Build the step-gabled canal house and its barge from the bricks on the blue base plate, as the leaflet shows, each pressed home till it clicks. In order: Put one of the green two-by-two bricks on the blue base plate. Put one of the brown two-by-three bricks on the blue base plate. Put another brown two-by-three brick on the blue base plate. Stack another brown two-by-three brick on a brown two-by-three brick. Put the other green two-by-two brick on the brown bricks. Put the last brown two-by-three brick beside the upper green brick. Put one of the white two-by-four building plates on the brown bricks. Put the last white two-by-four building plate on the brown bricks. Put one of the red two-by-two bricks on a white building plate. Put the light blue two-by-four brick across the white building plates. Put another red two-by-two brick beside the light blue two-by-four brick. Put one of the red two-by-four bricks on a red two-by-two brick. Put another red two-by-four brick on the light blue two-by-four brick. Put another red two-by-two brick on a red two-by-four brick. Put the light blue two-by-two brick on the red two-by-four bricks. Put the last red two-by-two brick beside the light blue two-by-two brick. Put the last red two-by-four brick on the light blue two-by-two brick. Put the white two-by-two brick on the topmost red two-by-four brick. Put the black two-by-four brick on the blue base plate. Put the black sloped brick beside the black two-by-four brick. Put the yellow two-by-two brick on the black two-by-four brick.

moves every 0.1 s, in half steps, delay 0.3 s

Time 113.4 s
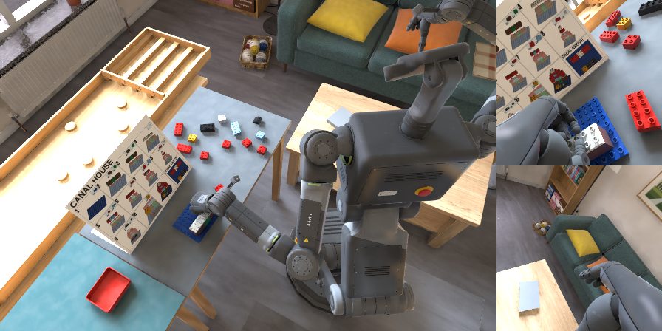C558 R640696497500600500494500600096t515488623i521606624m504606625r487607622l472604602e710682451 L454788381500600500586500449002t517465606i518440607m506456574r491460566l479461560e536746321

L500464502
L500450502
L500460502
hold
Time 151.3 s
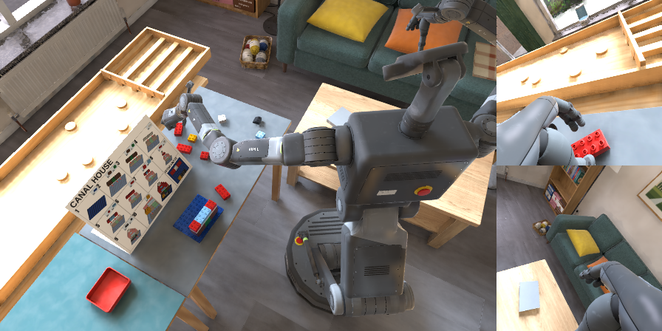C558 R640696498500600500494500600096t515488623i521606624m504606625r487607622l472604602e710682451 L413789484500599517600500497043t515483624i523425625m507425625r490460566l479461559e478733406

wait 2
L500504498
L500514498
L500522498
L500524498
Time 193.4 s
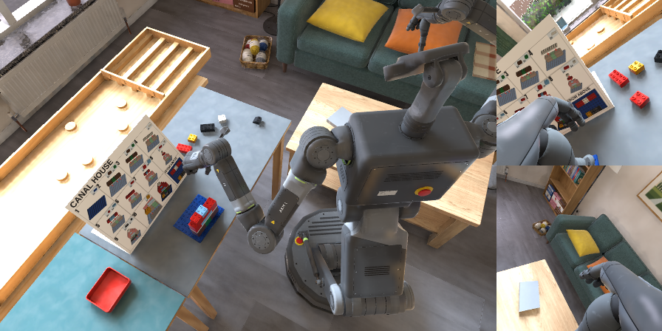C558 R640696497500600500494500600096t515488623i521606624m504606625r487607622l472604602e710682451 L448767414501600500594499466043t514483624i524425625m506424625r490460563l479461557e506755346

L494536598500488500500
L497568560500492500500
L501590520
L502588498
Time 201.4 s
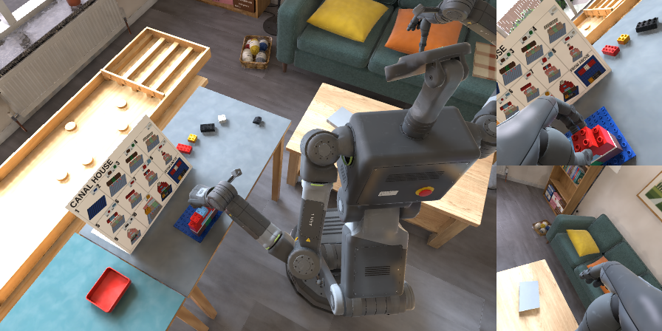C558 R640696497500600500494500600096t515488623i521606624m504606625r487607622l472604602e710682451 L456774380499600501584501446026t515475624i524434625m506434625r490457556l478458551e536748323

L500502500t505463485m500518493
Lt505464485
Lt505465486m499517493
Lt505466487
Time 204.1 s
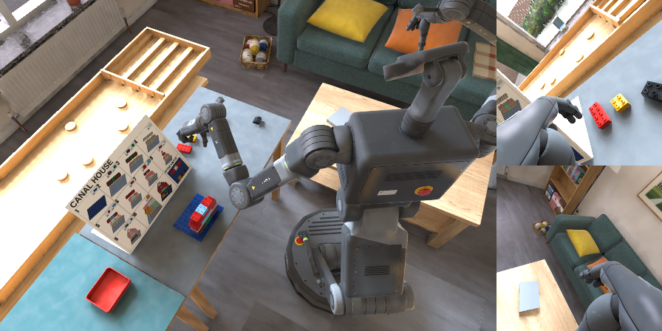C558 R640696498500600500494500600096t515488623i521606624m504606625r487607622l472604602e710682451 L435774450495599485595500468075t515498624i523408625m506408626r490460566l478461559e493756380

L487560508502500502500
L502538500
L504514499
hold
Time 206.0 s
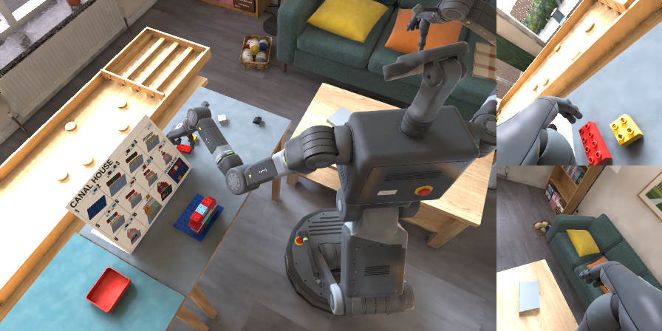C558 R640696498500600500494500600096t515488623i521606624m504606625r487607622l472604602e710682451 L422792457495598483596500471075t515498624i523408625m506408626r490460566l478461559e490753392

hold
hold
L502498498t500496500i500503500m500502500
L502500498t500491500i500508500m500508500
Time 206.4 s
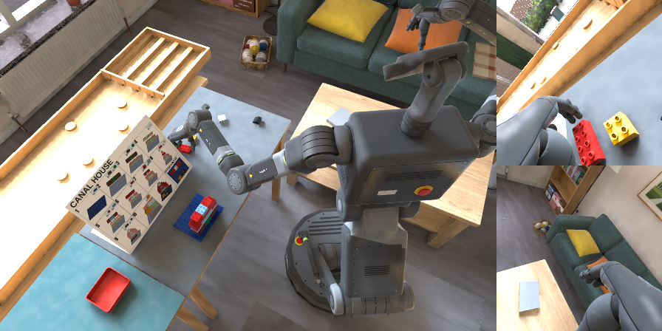C558 R640696498500600500494500600096t515488623i521606624m504606625r487607622l472604602e710682451 L422795457496598483596500472075t515498624i523408625m506408626r490460566l478461559e491753393

Lt500488500i500512500m500512500
Lt500496500i500502500m500502499
Lt501482499i500508500m500507499r500499498l501500498
L500494500t503465494i499515499m499514497r500500497
L500474500t504456488i498523497m499521495l501500497
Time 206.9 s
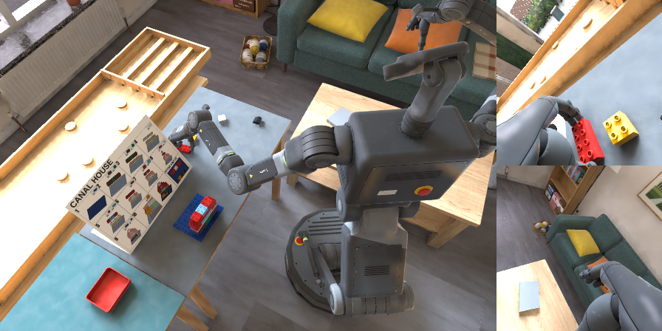C558 R640696498500600500494500600096t515488623i521606624m504606625r487607622l472604602e710682451 L422796457496598483596500472061t515491624i524416625m506416626r490460566l478461559e491753393

L502448500r500500497
L502420498500502500500t504457487i498526496m500523494r500500497l500500498e477480493
L504398499500506500500t503459488i499525496m500522495r500500497l500500498
L515384494500512500500t502464490i499521497m500520495r500500497l500500498
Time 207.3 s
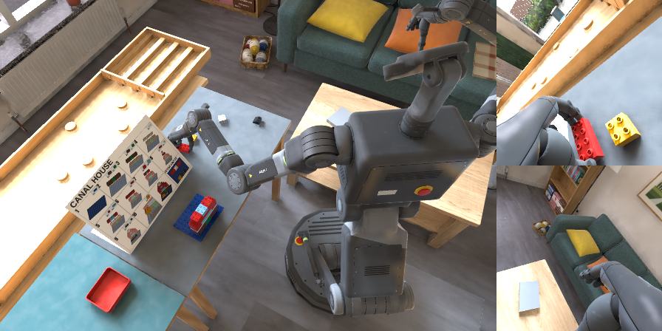C558 R640696498500600500494500600096t515488623i521606624m504606625r487607622l472604602e710682451 L421793457496598483596500472057t515487624i523415626m506415625r490460563l479461557e491753393

L533386485500520500500t502470493i499517498m499516497r500500497l500499498
L561418466500534500500t501476496i499514499m499512498l500499498
L580456447500548500500t501481497i499511499m500510498r500499498l500499498
L576486422498558498500t501484498i499510499m500508499l500499498
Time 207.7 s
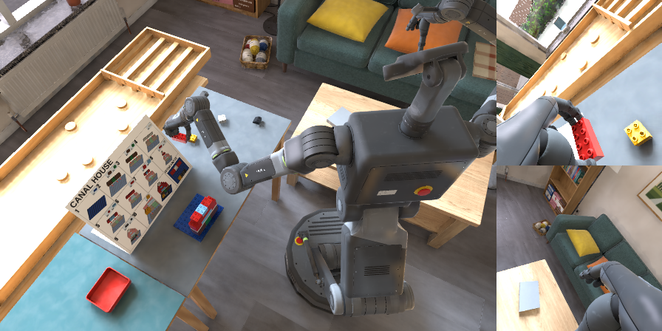C558 R640696498500600500494500600096t515488623i521606624m504606625r487607622l472604602e710682451 L423772457494598484594500467057t515488624i524416625m507415625r490460560l479460555e486749391

L558494407498560498500t501485498i499509499r499499498
L540498403500560498500t501481498i499511499m499509499r499499499
L532500402500560498500t502472496i499515499m499513498
L526500403500560500500t503467493i499518498m500516497r500498499
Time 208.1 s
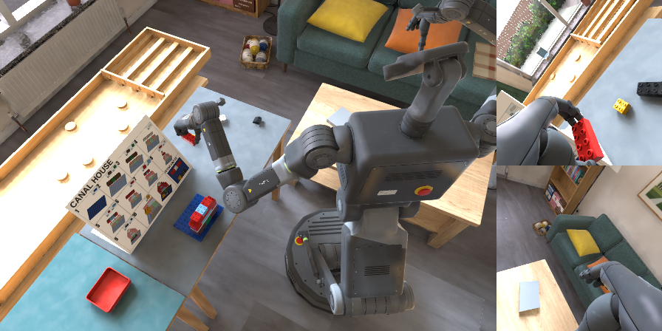C558 R640696498500600500494500600096t515488623i521606624m504606625r487607622l472604602e710682451 L437764445489598486577500437058t515489624i524416625m507415625r491459558l478459552e488751375

L522500404500560500500t503464492i499519498m500517497
L520498406500558500500
L518500404498558500500t503465492
L518500404498560498500t503467493i498518498m499516497l500499499
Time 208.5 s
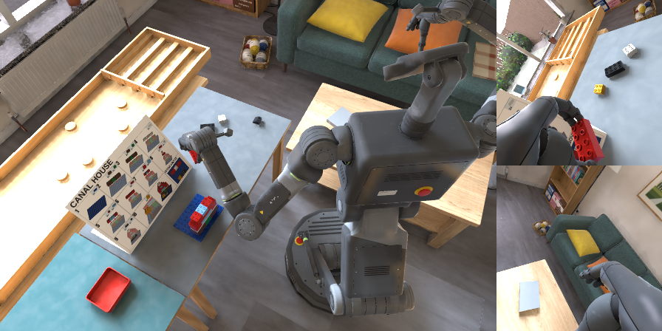C558 R640696498500600500494500600096t515488623i521606624m504606625r487607622l472604602e710682451 L443764425484598493544500410058t515489624i524416625m506416625r490458556l478459552e498753354

L516500401500560498500t503470494i498516498m499515497
L515500397500560498500t502473495i498515498m499513497e521476455
L516500393500560500500t502475496i499514499m500512498
L516500393498556500500t502476496i499513499m500511498
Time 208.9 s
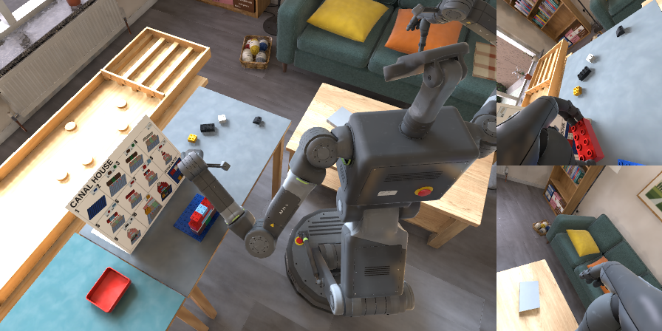C558 R640696497500600500494500600096t515488623i521606624m504606625r487607622l472604602e710682451 L447764405482598499503500400058t515489624i524416625m506416625r490457556l478458551e505749339

L515500397498550498500
L514500415498540498500t502477496
L511502437498528498500t501476496
L507508465498514500500t501474496i499514499m500512498
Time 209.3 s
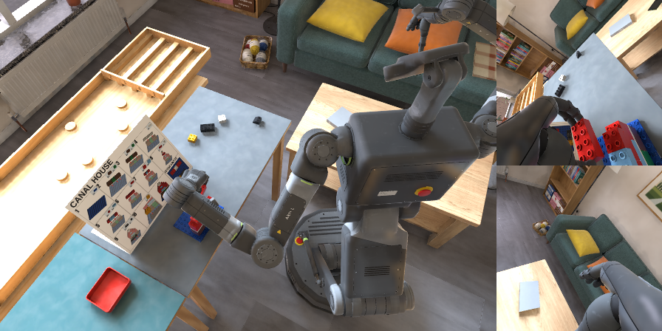C558 R640696497500600500494500600096t515488623i521606624m504606625r487607622l472604602e710682451 L450763384483598507463500407058t515489624i523416625m506416625r490457556l478458551e509743329

L502512488498506500500t502472496i499515499
Lt502472495m500513498
hold
Lt502471495
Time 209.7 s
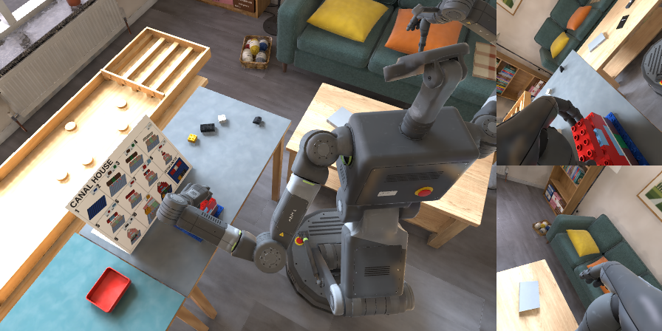C558 R640696497500600500494500600096t515488623i521606624m504606625r487607622l472604602e710682451 L452765373485598510447500415058t515489624i523416625m506416625r490457556l478458551e510739325

Lt502470494i499516498m500514497
hold
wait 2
L501498504t502471495m499513498
hold
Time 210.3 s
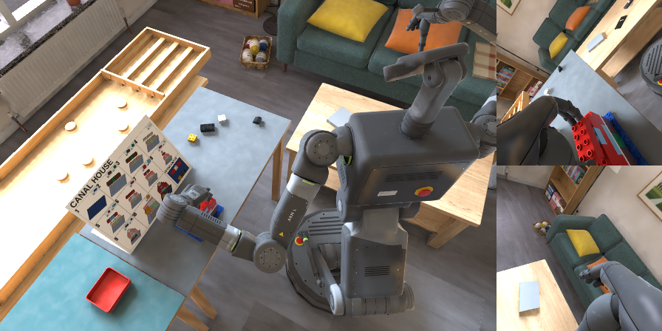C558 R640696497500600500494500600096t515488623i521606624m504606625r487607622l472604602e710682451 L451765373485598509447500415058t515489624i524416625m507416625r490457556l478458551e510739325

Lt502473495i498514498
hold
Lt502474496i499514499m500512498
L501500504500496500500t501475496i499513499m500511498
L503502508500492500500
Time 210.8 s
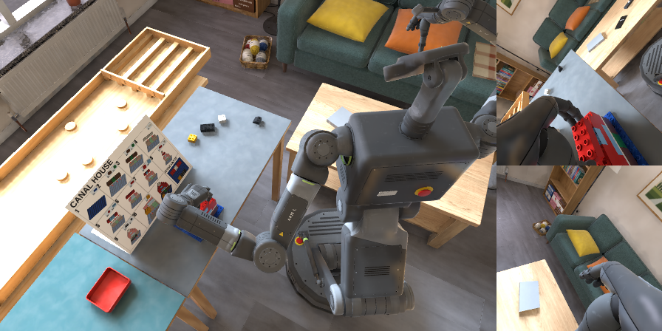C558 R640696497500600500494500600096t515488623i521606624m504606625r487607622l472604602e710682451 L451765373485598509447500415058t515489624i524416625m506416625r490457556l478458551e510739325

L503504510500492500500
L501504508t501474496i499514499m500512498
L502506502500498500500
L502506500
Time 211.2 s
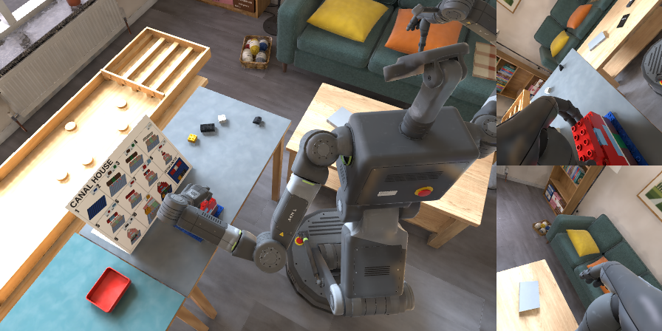C558 R640696497500600500494500600096t515488623i521606624m504606625r487607622l472604602e710682451 L452766373485598509449500414058t515489624i523416625m506416625r490457556l478458551e511740325

L502504500
L502502502t502473495i499514499
Lt502472495i499515499
Lm499513498
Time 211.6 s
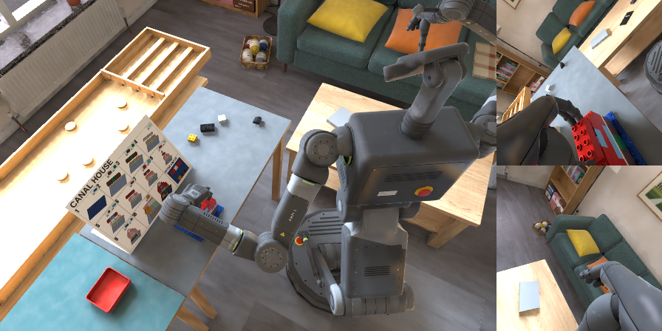C558 R640696497500600500494500600096t515488623i521606624m504606625r487607622l472604602e710682451 L452767374485598509451500413058t514489624i524416625m507416625r490457556l478458551e512741326

Lt503471495
L502500502t501485498i499508499m500507499
L502498502t500500499i500500499m501500500
Lt500501500i500499500m500499500
L500496502t500501500i500498500m500498500
L500492502t500501500i500498500m500498500
L502488502t500502500i500497500m500497500
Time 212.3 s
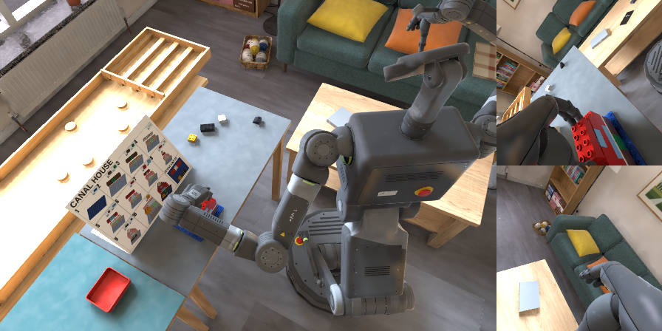C558 R640696497500600500494500600096t515488623i521606624m504606625r487607622l472604602e710682451 L452768374485598509451500413059t514490624i523416625m506416625r490457556l478458551e512741326

L501480504495500491500t500506500i500496500m500496500r500501504l500502503
L499474508485500476500t500504500i500498500m500497500l500501503
L497476510482500471500m500499500r500502507l500501503
Lt501500500l501501505
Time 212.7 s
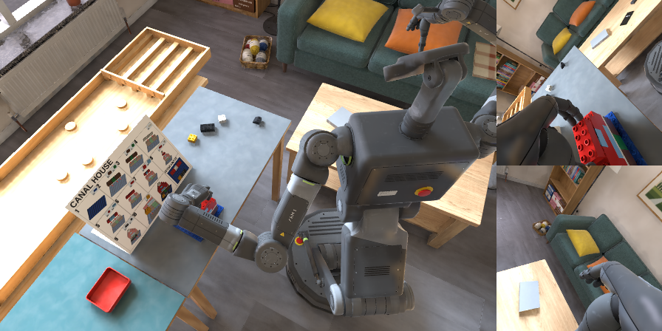C558 R640696497500600500494500600096t515488623i521606624m504606625r487607622l472604602e710682451 L451767374485598509451500413063t514492624i524414625m507413625r490457556l478458551e511741325

Lm500501500r500500503l501501503
Lr500500502l500500503
L502496500500500500500t500499500r500500502l500500502
L502496502
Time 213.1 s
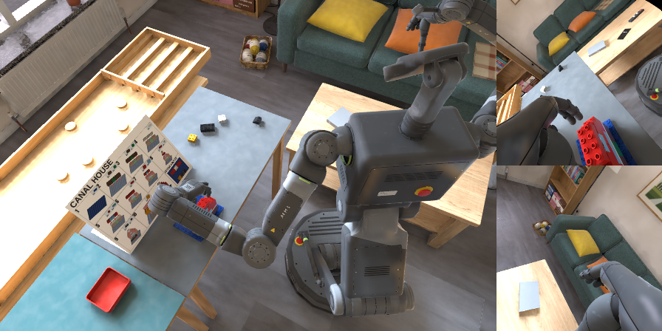C558 R640696498500600500494500600096t515488623i521606624m504606625r487607622l472604602e710682451 L451763375500600500451500413070t514496624i524411625m507410625r490459562l478459555e503735327

Lt500493500i500507500m500505500r500501502l501501502
L502500502t500487500i500512500m500511500
L502502502t500486500i500513500m500512500
Lt500488500i500512500m500512500
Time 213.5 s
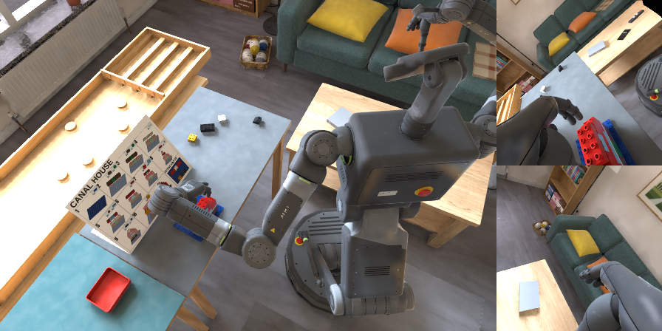C558 R640696497500600500494500600096t515488623i521606624m504606625r487607622l472604602e710682451 L452763375500600500451500413069t515496624i524411625m507411625r490459565l478460558e503735327

Lt500490500i500512500m500512500
Lt500491500i500511500m500512500
Lt500492500i500511500m500512500
Lt500491500
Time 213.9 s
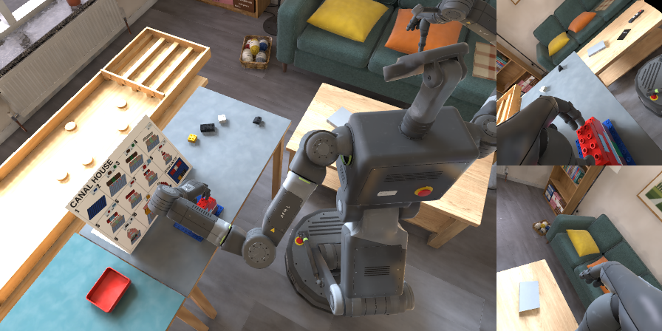C558 R640696497500600500494500600096t515488623i521606624m504606625r487607622l472604602e710682451 L452763375500600500451500413046t515483624i524423625m507422625r490460566l479461559e503735327

Lt500491500m500506500
Lt500499500m500503499
L502500502t501486495i499509497m499509496r500499498l500500499
L502504502t500498500i500502500m500502500r500499500l500500501
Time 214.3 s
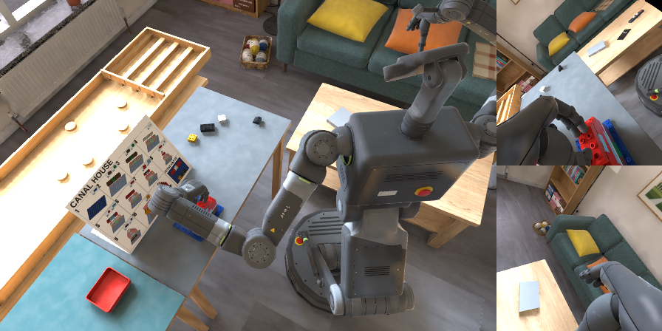C558 R640696497500600500494500600096t515488623i521606624m504606625r487607622l472604602e710682451 L452763375500600500451500413019t515472624i524438625m507438626r490460566l479461559e503735327

L502512502t501491498i499503499m500504499r500500499l500500499
L500520502t502483493i499507497m500507496r500500498l500500498
L500528500t500504501i500496501m500498501r500500501l501500500
L496536497t500501500i500499501m500499501r500500499l501500500
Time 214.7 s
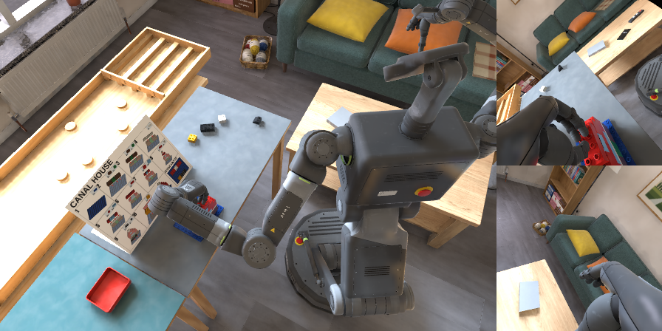C558 R640696497500600500494500600096t515488623i521606624m504606625r487607622l472604602e710682451 L452764375500600500451500413001t516461622i523445624m506445623r490459565l479461559e503736327

L494538497t501496499i500501501m500501501r500499498l500499498
Lt502488496i500502501m500503500r500500497l500500497
L493522495r500500497
L495498493i500499502m500500501r500500497l501499498
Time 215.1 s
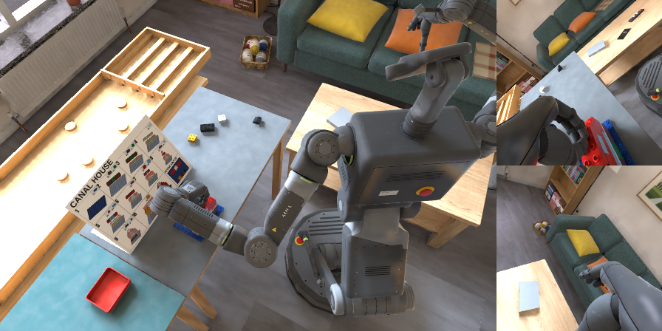C558 R641696498499600500494500600096t515488623i521606624m504606625r487607622l472604602e710682451 L452766376499600501451500413000t515460622i522448622m506448622r490460565l479461559e504736327

L497486493t500507503i502490505m500491504r500500502l500500502
Li502491504m500492503r500500502l500500502
Li501495502
L504494503r500500502l500500502
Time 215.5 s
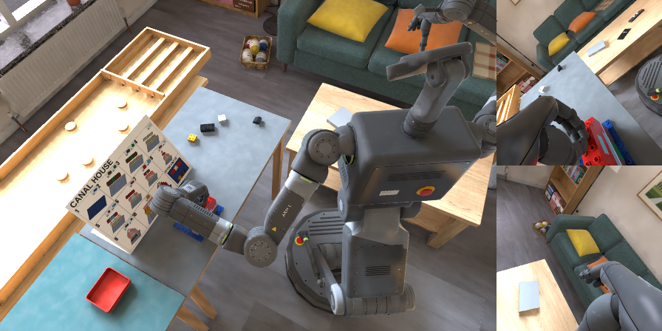C558 R641696498500600500494500600096t515488623i521606624m504606625r487607622l472604602e710682452 L452765375500600500451500413000t516457622i523448623m506449622r490459561l479460556e503736327

hold
Lr500500502
L500496502t500502500i500499500m500498500
L502488502t500507500i500493500m500493500l500501501
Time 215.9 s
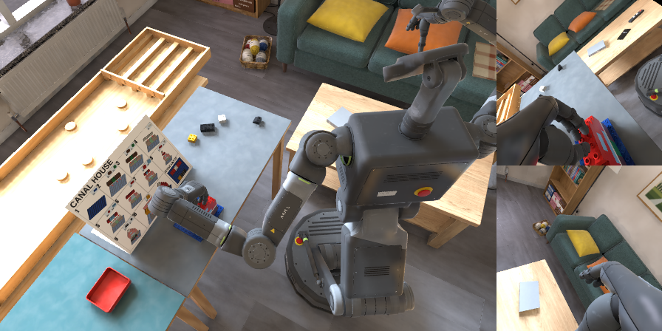C558 R640696497500600500494500600096t515488623i521606624m504606625r487607622l472604602e710682451 L452764375500600500451500413008t515464625i524441626m506441625r490459564l479460558e503736327

L503480507t500513500i500488500m500488500
L504482527500496500500t500516500i500485500m500485500
L506490553500492500500
L508498584500488500500
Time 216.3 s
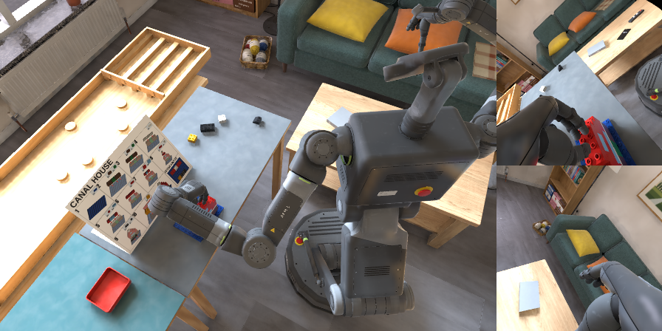C558 R640696497500600500494500600096t515488623i521606624m504606625r487607622l472604602e710682451 L452763375500600500451500413012t515467625i524439626m506439625r490460566l479461559e503735327

L509498608500484500500
L510498627500480500500
L511498631500476500500
L513498633502474500500
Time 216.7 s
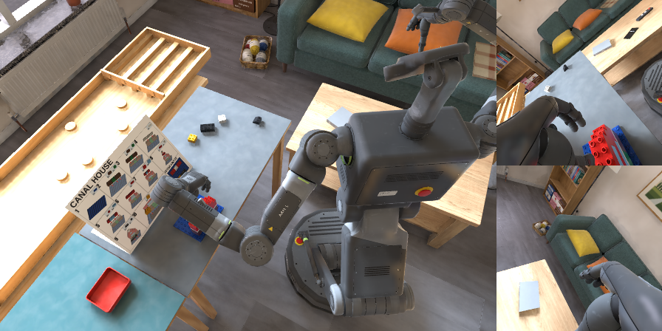C558 R640696497500600500494500600096t515488623i521606624m504606625r487607622l472604602e710682451 L452761384500600500455500411042t515482625i524425626m506425625r490460566l478461560e501737330

L513496635502474500500
L512498639502472500500
L512500637500472502500
L512502637502472502500
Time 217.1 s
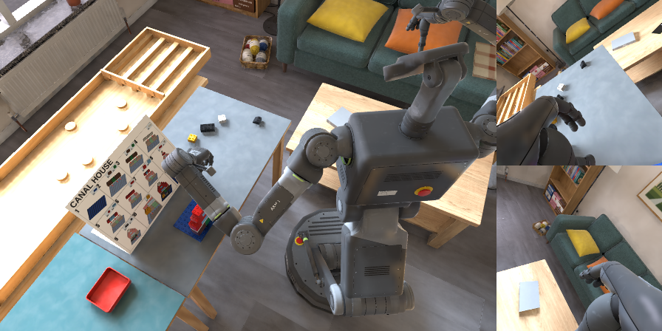C558 R640696497500600500494500600096t515488623i521606624m504606625r487607622l472604602e710682451 L454761411500600499470499405043t515483625i524424626m506424625r490460566l478461560e495740339

L512504637502472502500
L513508635502470500500
L511512633502472500500
L511520633502474500500
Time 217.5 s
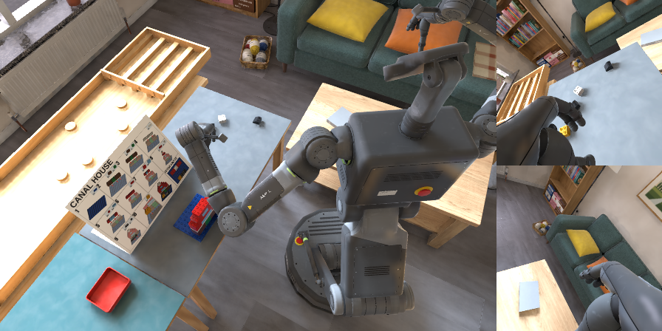C558 R640696498500600500494500600096t515488623i521606624m504606625r487607622l472604602e710682451 L457762439500600499489499401043t515483625i524424626m506424625r490460566l478461560e485740352

L511528631502474502500
L512540629502476502500e489498603
L509552621502478500500e510522609
L509568604502484500500
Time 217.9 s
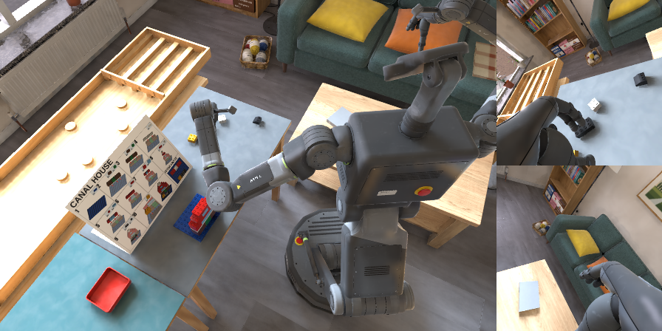C558 R640696498500600500494500600096t515488623i521606624m504606625r487607622l472604602e710682451 L459765466501600499508499400043t515483625i524424626m506424625r490460566l478461560e477735370

L510580584502488502500
L509576552502492502500
L505562523
L501538506
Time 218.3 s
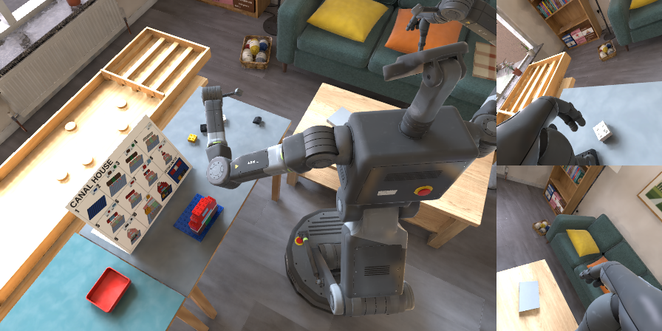C558 R640696498500600500494500600096t515488623i521606624m504606625r487607622l472604602e710682451 L460775490501600499523499403043t515483625i524424626m506424625r490460566l478461560e477738391

L502512500
hold
hold
hold
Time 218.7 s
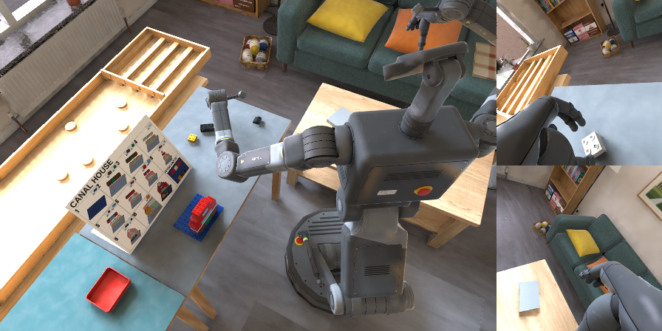C558 R640696498500600500494500600096t515488623i521606624m504606625r487607622l472604602e710682451 L461788498500600499526499404043t515483625i524424626m506424625r490460566l478461560e483743398

hold
L501498496
hold
hold
hold
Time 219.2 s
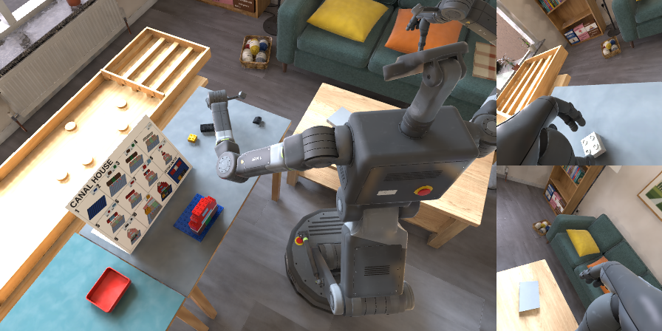C558 R640696498500600500494500600096t515488623i521606624m504606625r487607622l472604602e710682451 L461788498500600500527500404043t515483625i524424626m506424625r490460566l478461560e483743398

L502508500
L502518500
L502526500500498500500
L500526500
L500522498
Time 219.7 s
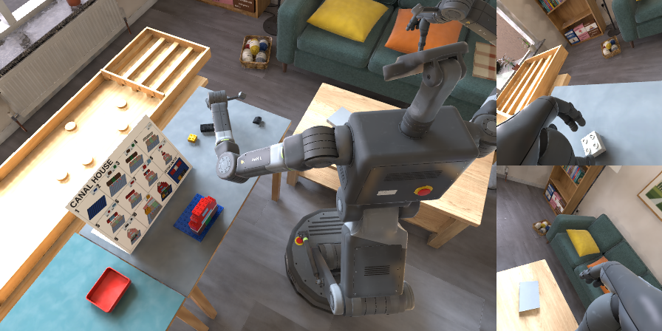C558 R640696498500600500494500600096t515488623i521606624m504606625r487607622l472604602e710682451 L461789498500600500527500404043t515483625i524424626m506424625r490460566l478461560e483744398

L500514498
hold
hold
L502498500
